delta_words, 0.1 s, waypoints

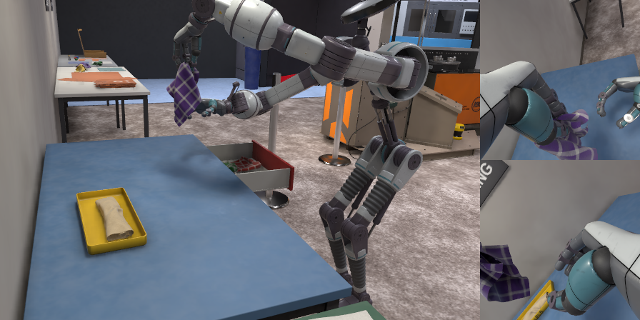R -156 366 1609, -22 13 -97, -98 0 22, 40, tips 21 28 153, 30 88 155, 6 88 155. L -181 178 1515, 1 100 1, 78 0 -62, 0, tips 19 -43 154, 30 -63 155, 6 -64 154. Base. Camera 1433, 1 33 94, 100 -4 0

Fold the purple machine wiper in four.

R right 1 near 5 cw 2t500500500i500500500 L left 13 down 2 ccw 16t505464485i498523489m501510495 B500500500
